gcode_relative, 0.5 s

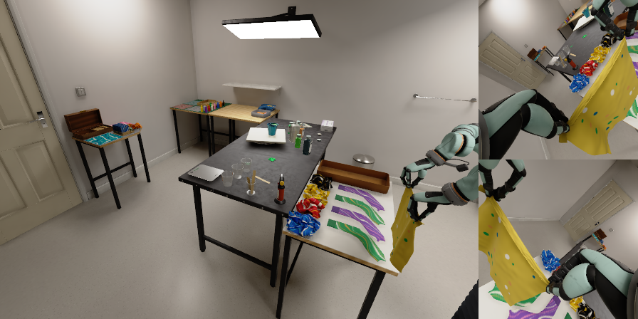R 510 -98 1132, 0 0 -100, 98 22 0, 0, tips 13 29 105, 18 40 105, 4 41 105. L 509 106 1132, 0 0 -100, -98 20 0, 0, tips 12 -32 105, 18 -41 105, 4 -39 106. Base. Camera 738 859 1615, 43 -78 -45, -88 -48 0

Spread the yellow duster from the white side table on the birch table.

T1 G91 G1 X-0.2 Y1.6 Z0.2 A0.0 B0.0 C0.0 S0.4
T2 G91 G1 X-0.2 Y1.3 Z0.0
M100 (base) 9.4 143.1 -0.1
